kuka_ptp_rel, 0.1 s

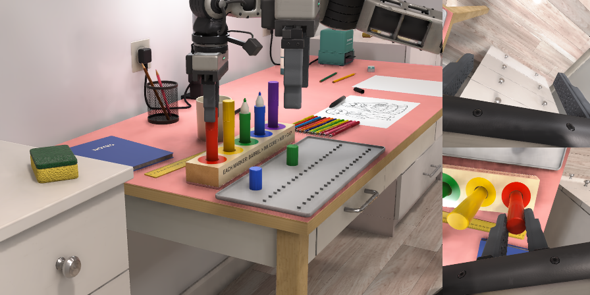R joints 106 4 -102 47 -71 93 -139, 566 -49 886, 1 0 -100, -1 100 0, 23. L joints -15 130 35 98 131 -97 28, 375 322 1023, 0 0 -100, 0 100 0, 110. Torso joints 240. Base. Camera 306 1179 1212, 18 -94 -30, -98 -19 -1

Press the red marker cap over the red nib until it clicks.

R: PTP_REL {A1 -0.45, A2 -0.04, A3 -0.12, A4 -0.03, A5 -0.19, A6 -0.40, A7 -0.02}
R: GRIP(12.5)
L: PTP_REL {A1 -0.10, A2 0.08, A3 0.02, A4 -0.12, A5 0.03, A6 0.00, A7 -0.06}
